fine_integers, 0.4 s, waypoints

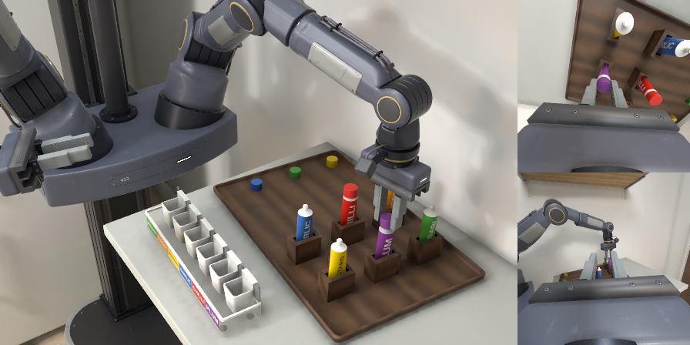R 418 -213 318, 42 90 15, 91 -42 0, 26. L 642 219 138, 0 0 -100, -99 -13 0, 25. Base. Camera 1215 -418 782, -70 45 -55, 55 83 -2
41768,-21294,31760,-13828,-8820,-16153,2565,64232,21916,13767,-23552,20764,34,2464,0,0,0

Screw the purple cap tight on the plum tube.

41761,-21303,31753,-13837,-8816,-16145,2565,64214,21881,13680,-11499,29207,20,2171,1,17,-1
